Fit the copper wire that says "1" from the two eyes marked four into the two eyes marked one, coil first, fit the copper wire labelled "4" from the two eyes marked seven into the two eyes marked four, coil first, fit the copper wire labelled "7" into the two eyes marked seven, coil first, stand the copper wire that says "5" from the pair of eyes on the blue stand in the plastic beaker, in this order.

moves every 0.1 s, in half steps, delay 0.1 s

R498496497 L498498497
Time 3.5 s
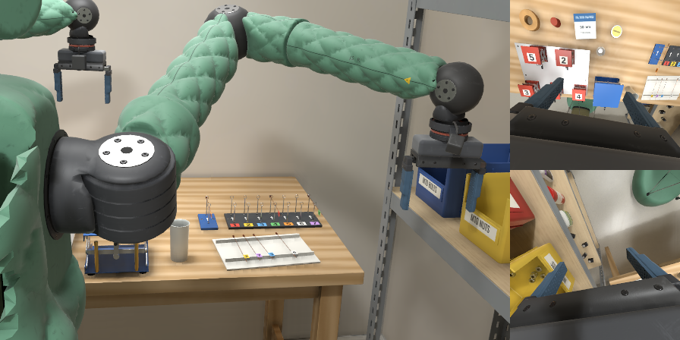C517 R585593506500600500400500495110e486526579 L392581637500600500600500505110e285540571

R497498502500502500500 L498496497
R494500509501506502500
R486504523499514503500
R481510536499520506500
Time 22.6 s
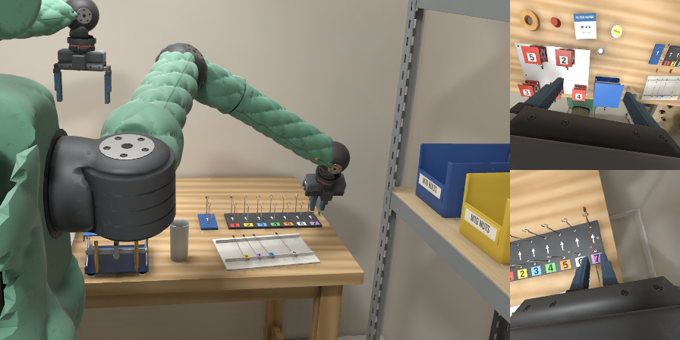C517 R552659668491587549598500518020e459548588 L392581637500600500600500505110e285540571

hold
R498496497500500500480
hold
R499496498
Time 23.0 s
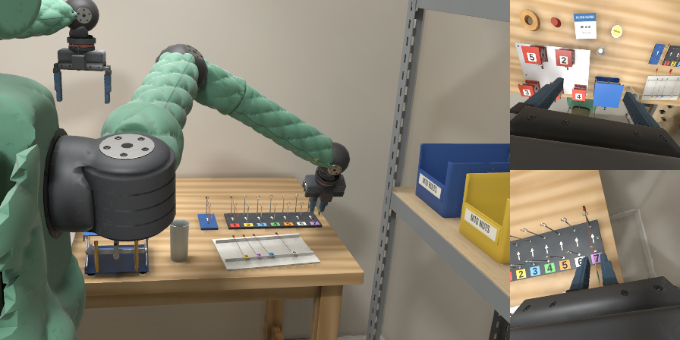C517 R552660668491587549598500518020e459548588 L392581637500600500600500505110e284540570

hold
hold
hold
hold
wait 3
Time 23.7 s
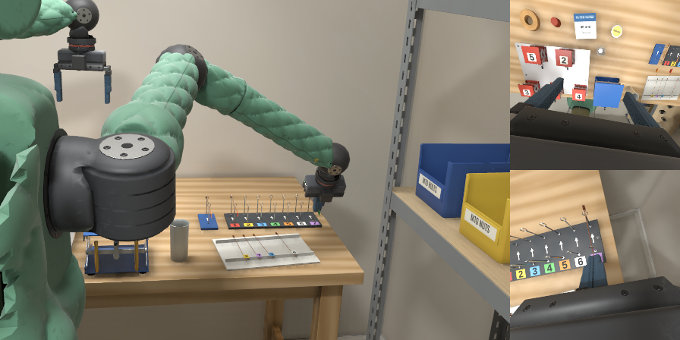C517 R552660668491587549598500518000e459548588 L392581637500600500600500505110e285540570

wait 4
R500496496
hold
hold
hold
R499492498
R501490497
R500490493
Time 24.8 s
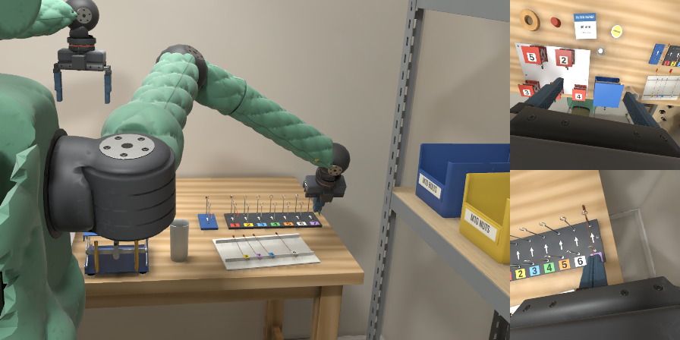C517 R552660668491587549598500518000e459548588 L392581637500600500600500505110e285540570

R500494488
R501496483
R502496477
R503494472
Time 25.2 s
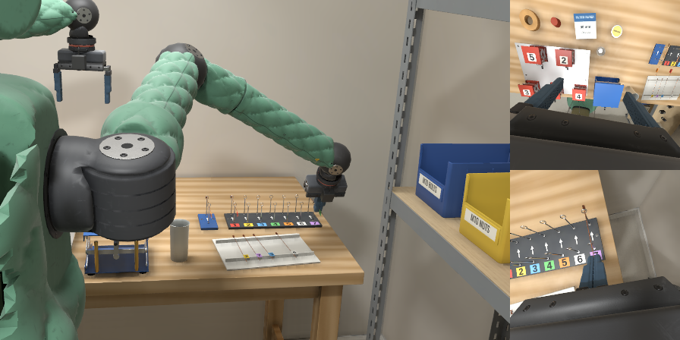C517 R552659666491587549598500518000e459548588 L392581637500600500600500505110e285540570

R503494467
R504496462
R506496461
R506496461e510504501
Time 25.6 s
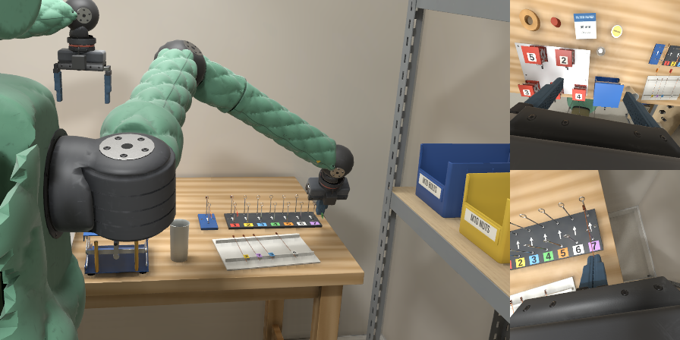C517 R553659659491586549598500518000e458546587 L392581637500600500600500505110e285540570

R506496461
R506496461
R504496459
R505496463
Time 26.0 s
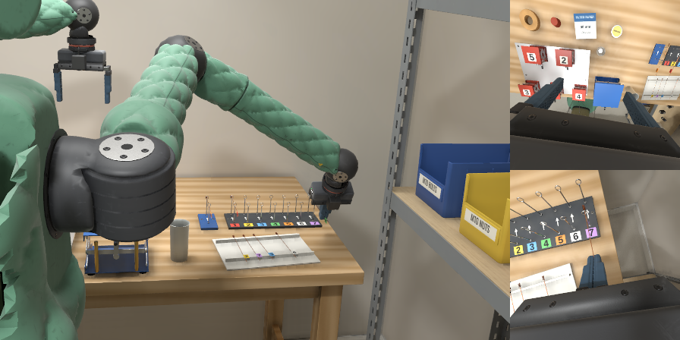C517 R555659651491587549598500518000e459543587 L392581637500600500600500505110e285540571

R501496468
R490496478
R476496485
R455496489
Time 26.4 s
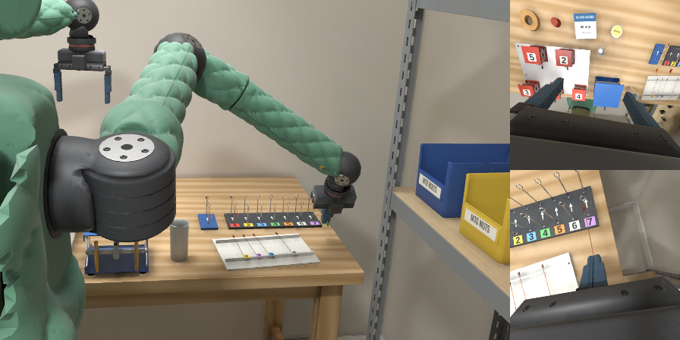C517 R555659645491587549598500518000e458542587 L392581637500600500600500505110e285540570

R435496487e456498498
R418496487
R415494486
R420496487
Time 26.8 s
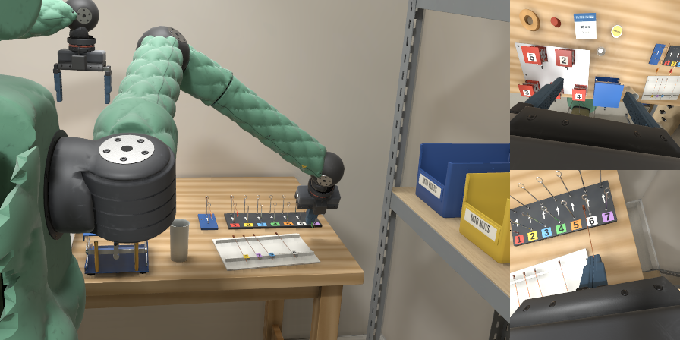C517 R542659643491586549598500517000e447538585 L392581637500600500600500505110e285540570

R430498488
R453498490
R472496494
R488496496
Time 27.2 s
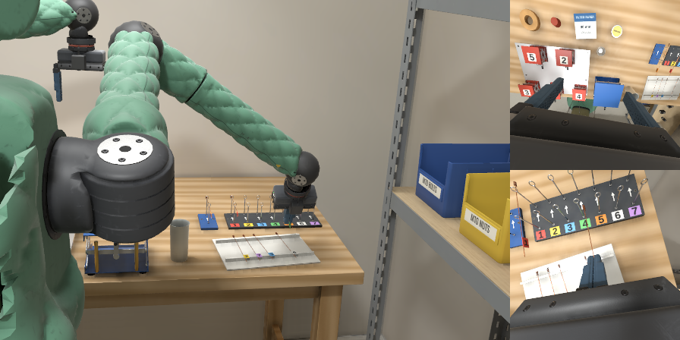C517 R528659641491587549598500517000e435537583 L392581637500600500600500505110e285540571

R493496497
hold
hold
hold
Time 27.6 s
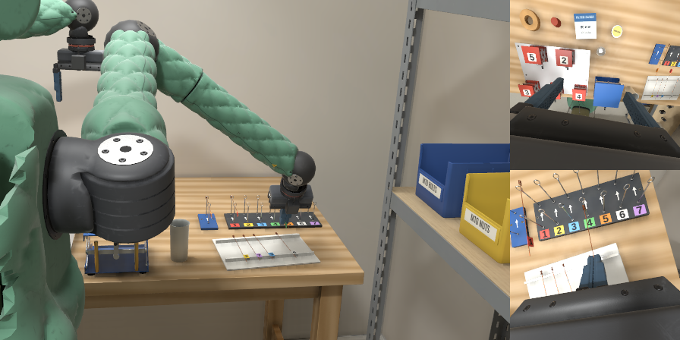C517 R526659641491587549598500518000e433536583 L392581637500600500600500505110e285540571

R499496498
hold
R500498500
R498498501e510510505
R497498507
R498496511
R495498515
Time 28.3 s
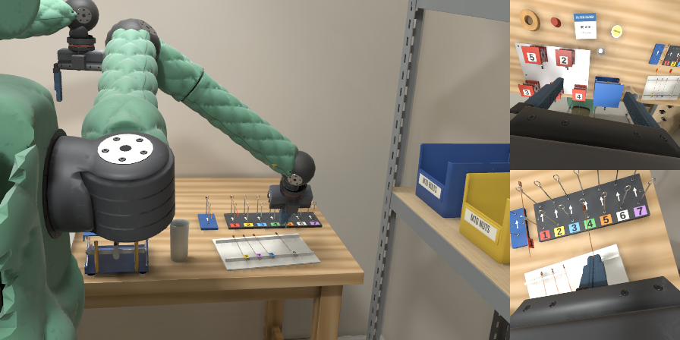C517 R526659642491587549598500518000e434536583 L392581637500600500600500505110e285540571

R496496519
R494496523
R495496525
R493496526
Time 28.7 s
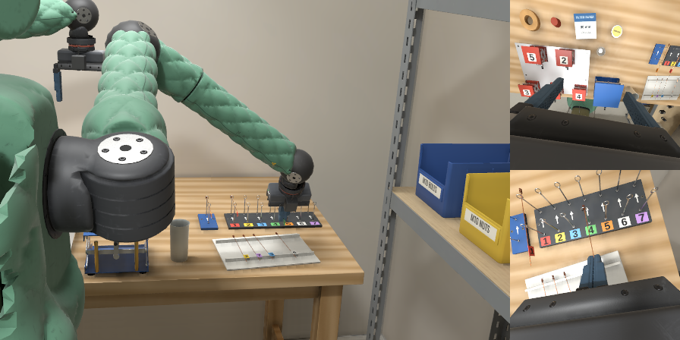C517 R525659646491587549598500518000e433537583 L392581637500600500600500505110e285540571

R493496526
R494496528
R494496528
R494496528
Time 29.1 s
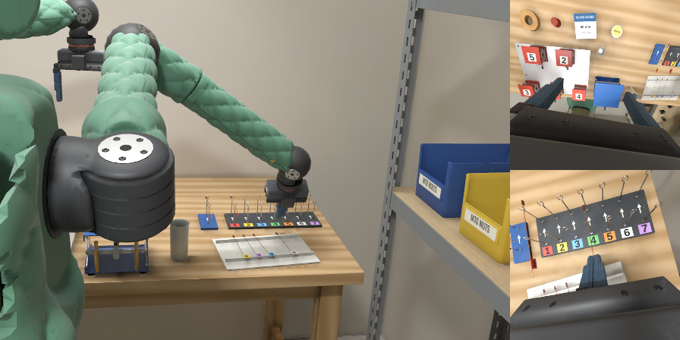C517 R524659652491587549598500518000e433538584 L392581637500600500600500505110e285540571

R493496526
R494496528
R493496526e514520507
R494496520
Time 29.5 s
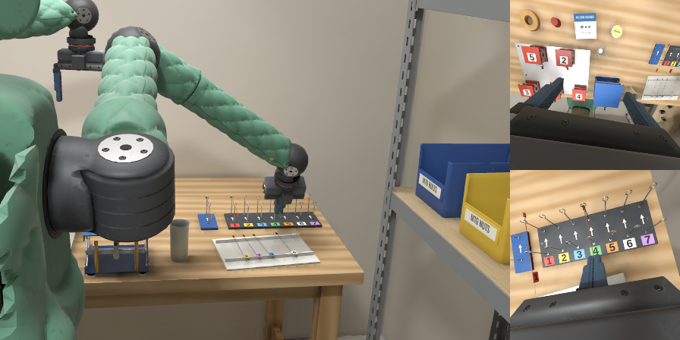C517 R523659659491587549598500518000e433540584 L392581637500600500600500505110e285540571

R496496517
R498500508
R499500503
hold
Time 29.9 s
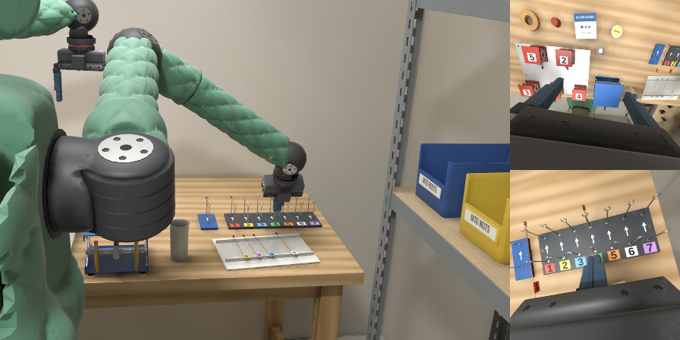C517 R522659663491587549598500518000e434541584 L392581637500600500600500505110e285540571

hold
hold
R499496498500500500520
hold
hold
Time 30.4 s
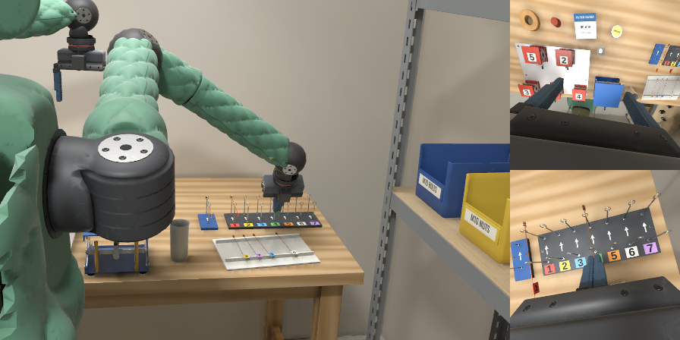C517 R522660663491587549598500518006e434541585 L392581637500600500600500505110e285540571

hold
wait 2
R498486497
R498474494500500500496
R495464484
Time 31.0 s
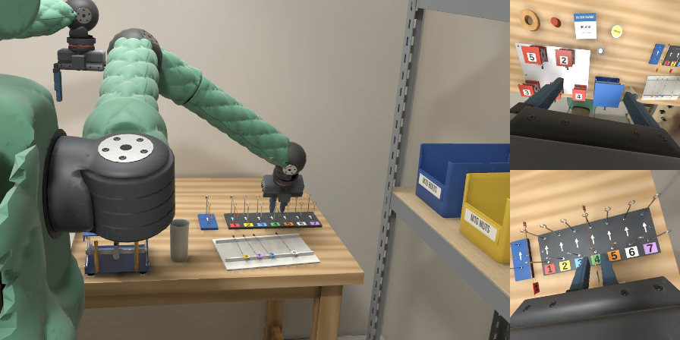C517 R522659663491587549598500518020e434540584 L392581637500600500600500505110e285540571

R488466467497498499500
R482478443492496498500
R476490423488494496500e469496492
R473502410486494497500e466498491
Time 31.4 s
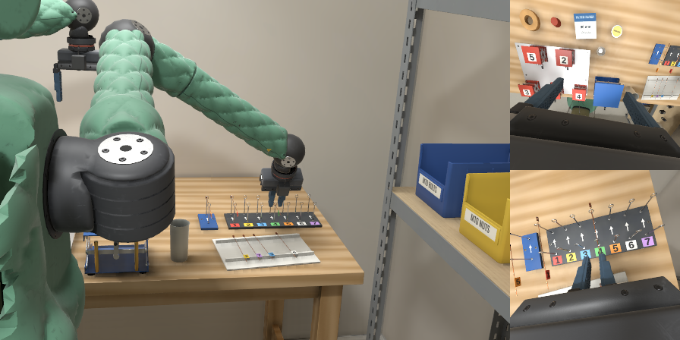C517 R520653656491588547598500519016e429536582 L392581637500600500600500505110e285540571

R470510402486492497500e461506492
R470518398483492496500e461508492
R468522399483494496500
R468528399484494498500
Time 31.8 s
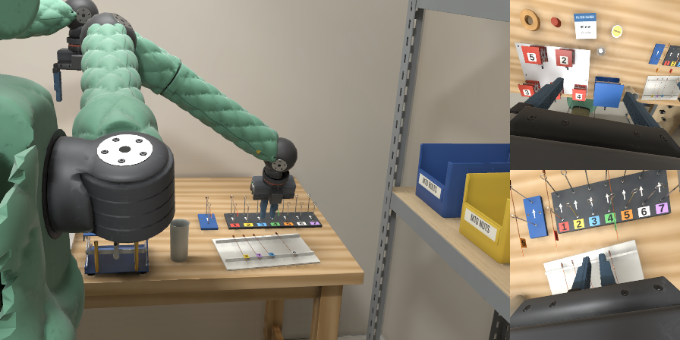C517 R514655637491592537597500524016e420533579 L392581637500600500600500505110e285540571

R471532404486494497500
R477530420488494496500
R484526442492496498500
R490518466494498499500
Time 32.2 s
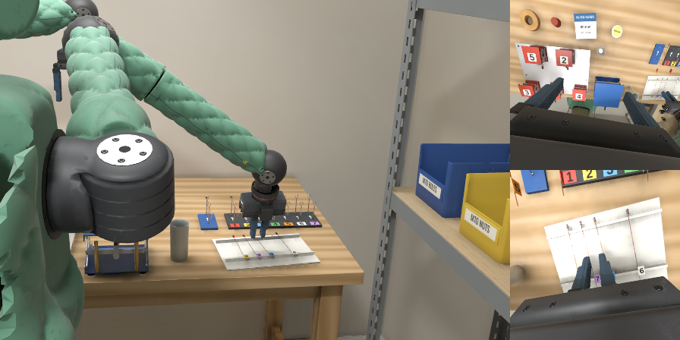C517 R508662617493596528596499528016e412535577 L392581637500600500600500505110e285540571

R495510482496498500500e503514505
R498502494
hold
R501498497
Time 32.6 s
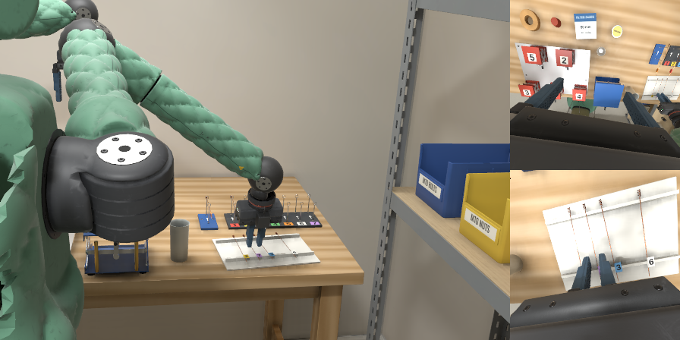C517 R506665613492597525596500529016e411536577 L392581637500600500600500505110e285540571

R501498497
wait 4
R503500498
hold
hold
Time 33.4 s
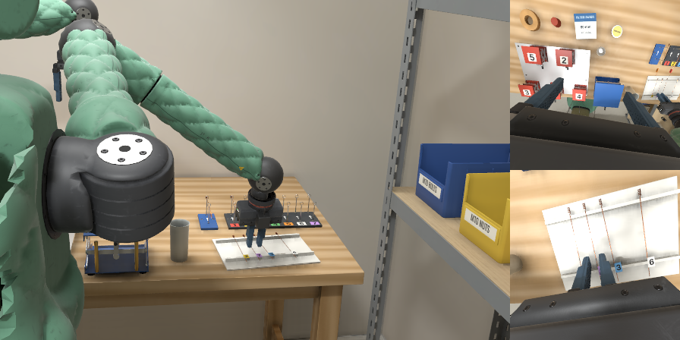C517 R506665613492597525596500529016e411537577 L392581637500600500600500505110e285540571

hold
R502502499
R501510497
R501518497
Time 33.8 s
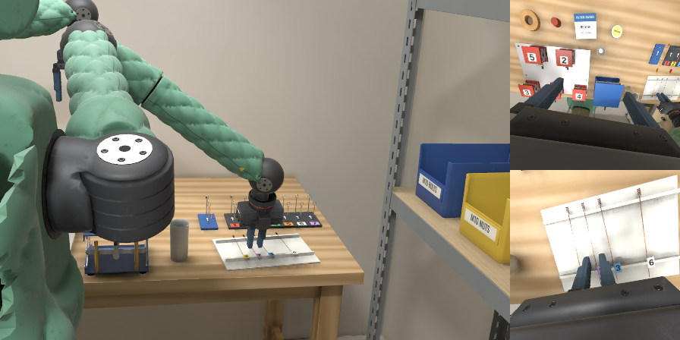C517 R507666613492597525596500529016e411537578 L392581637500600500600500505110e285540571

R499520498
R501516497
R501510497
hold
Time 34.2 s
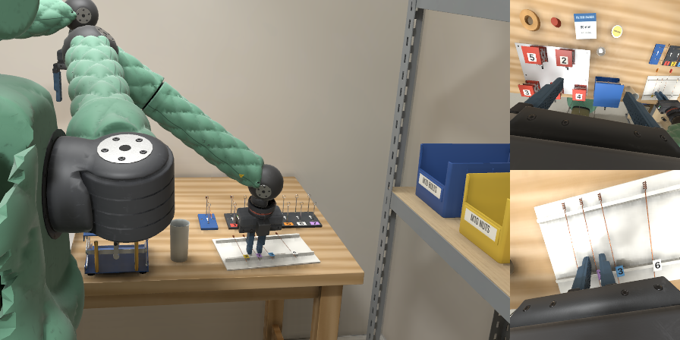C517 R506670613492597525596500529016e412540578 L392581637500600500600500505110e285540571

hold
R501496497500500500484
hold
hold
